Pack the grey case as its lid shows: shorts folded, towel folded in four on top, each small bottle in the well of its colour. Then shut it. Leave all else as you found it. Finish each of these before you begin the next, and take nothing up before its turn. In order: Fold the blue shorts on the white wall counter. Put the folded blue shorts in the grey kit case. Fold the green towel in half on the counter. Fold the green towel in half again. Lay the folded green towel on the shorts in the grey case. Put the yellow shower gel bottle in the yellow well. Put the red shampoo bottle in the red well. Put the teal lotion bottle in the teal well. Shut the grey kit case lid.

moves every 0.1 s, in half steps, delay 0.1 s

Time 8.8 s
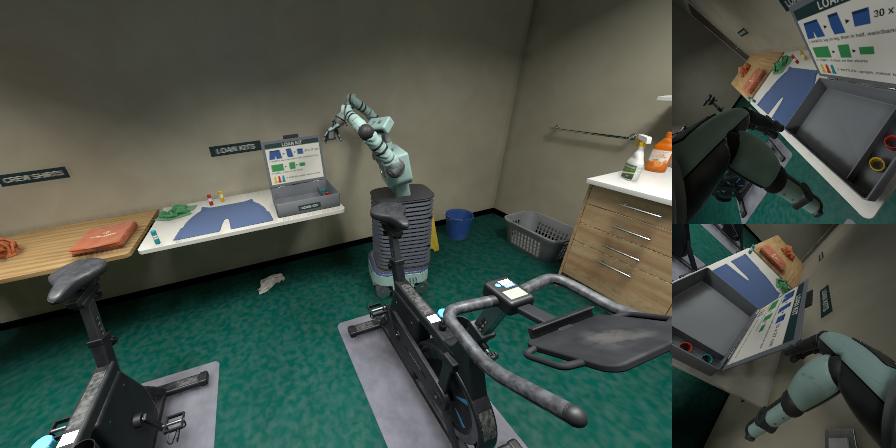C528 R504584813500600500400500492081t513490603i518589604m503590605e576585847 L490595725500600499600500508081t513510603i518411604m503410605e541575661

B492502547
B491502553
B490502558
B489502563
B489502567
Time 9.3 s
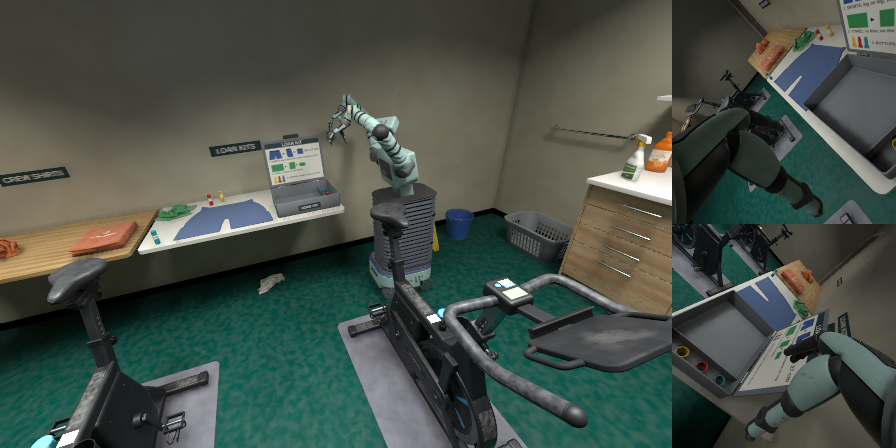C528 R496584793500600500404500473081t513490603i518589604m503590605e561585840 L500595703500600499596500527081t513510603i518411604m503410605e562575650

B488503571
B487503575
B487503578
B487503580
B486503581
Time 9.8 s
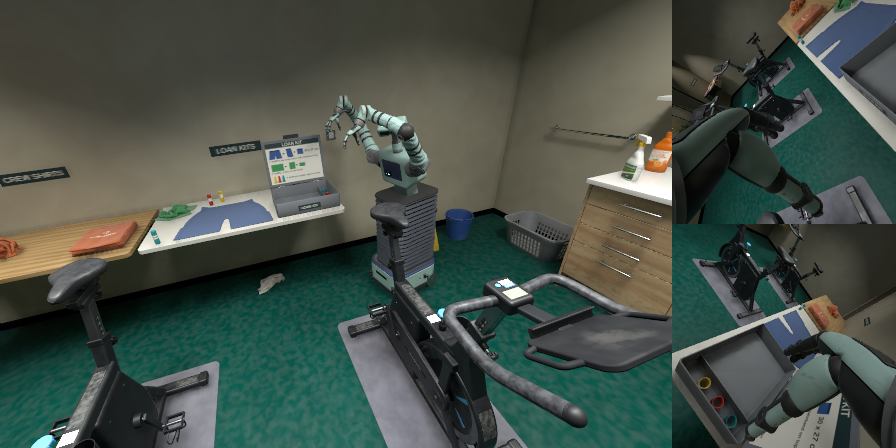C528 R492584760500600500415500447081t513490603i518589604m503590605e542585823 L521595675500600499585500553081t513510603i518411604m503410605e595575641

B486503581
B486502580
B486502580
R502498502 B486503579
B487503576
